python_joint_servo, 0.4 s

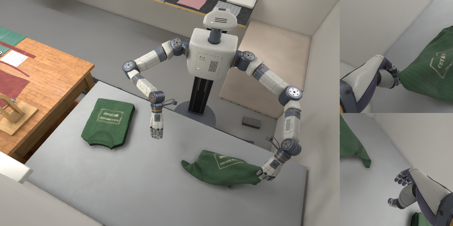R joints 66 50 -64 108 52 -65 39, 607 -180 164, 11 5 -99, 95 29 12, 56, tips 15 12 124, 21 82 125, 4 83 125, -12 83 122, -28 85 109. L joints 86 57 -88 61 116 -47 -39, 701 419 170, 16 -9 -98, -85 50 -18, 2, tips 15 -35 126, 22 -52 126, 4 -52 127, -13 -47 122, -28 -49 109. Torso joints 672. Base. Camera 1175 -3 1299, -53 -12 -84, -27 96 4
right.servo_j([1.157, 0.873, -1.122, 1.880, 0.899, -1.140, 0.689])
right.gripper.move(0.056)
right.move_thumb(0.015, 0.012, 0.124)
right.move_index(0.021, 0.082, 0.125)
right.move_middle(0.004, 0.083, 0.125)
right.move_ring(-0.012, 0.083, 0.122)
right.move_little(-0.028, 0.085, 0.109)
left.servo_j([1.497, 1.000, -1.540, 1.058, 2.030, -0.815, -0.675])
left.gripper.move(0.002)
left.move_thumb(0.015, -0.035, 0.126)
left.move_index(0.022, -0.052, 0.126)
left.move_middle(0.004, -0.052, 0.127)
left.move_ring(-0.013, -0.047, 0.122)
left.move_little(-0.028, -0.049, 0.109)
torso.move(0.672)
base.move(0.000, 0.000, 0.000)

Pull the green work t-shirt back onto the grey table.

right.servo_j([1.166, 0.846, -1.132, 1.896, 0.876, -1.205, 0.743])
right.move_thumb(0.015, 0.011, 0.124)
right.move_index(0.021, 0.083, 0.125)
right.move_ring(-0.013, 0.083, 0.122)
left.servo_j([1.423, 0.963, -1.523, 0.878, 2.147, -0.829, -0.873])
left.gripper.move(0.000)
left.move_thumb(0.021, -0.081, 0.100)
left.move_index(0.017, -0.024, 0.113)
left.move_middle(0.005, -0.037, 0.119)
